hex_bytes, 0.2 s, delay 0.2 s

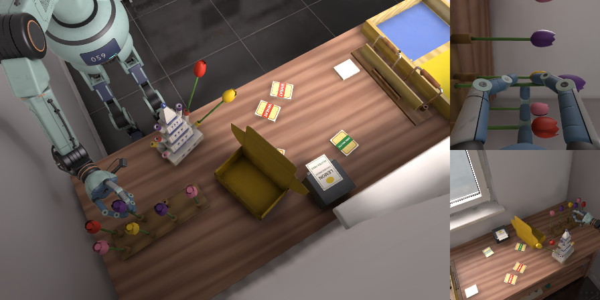R -303 826 136, 75 0 -66, -33 -87 -38, 19, tips 0 -23 146, 20 10 147, -7 4 145. Base. Camera 1007, -3 93 36, 100 3 0

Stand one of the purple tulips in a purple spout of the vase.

82884E809800800800E26800800800800800800800800800800800800
